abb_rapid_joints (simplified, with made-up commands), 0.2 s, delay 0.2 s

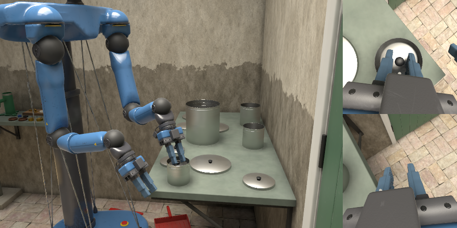R joints 5 -8 113 0 -63 0, 529 -253 36, 67 -6 -74, -8 -100 0, 30. L joints -33 18 95 -1 -82 1, 565 -90 92, 45 -27 -85, -53 -85 -1, 27. Torso joints 636. Base. Camera 1034 -1028 584, -45 85 -28, 89 46 -3
T_ROB_R: MoveAbsJ [4.7,-8.1,113.2,-0.1,-63.1,0.1], v10, fine, tool0;
T_ROB_R: g_MoveTo 29.6;
T_ROB_L: MoveAbsJ [-32.5,18.5,95.4,-0.8,-81.9,0.6], v10, fine, tool0;
T_ROB_L: g_MoveTo 27.2;
Set_torso [635.6];
Set_base [0.0,0.0,0.0];

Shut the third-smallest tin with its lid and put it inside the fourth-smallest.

T_ROB_L: MoveAbsJ [-32.5,18.9,96.8,-0.7,-83.8,0.5], v60, fine, tool0;
T_ROB_L: g_MoveTo 27.4;
Set_base [-0.1,-0.2,0.0];
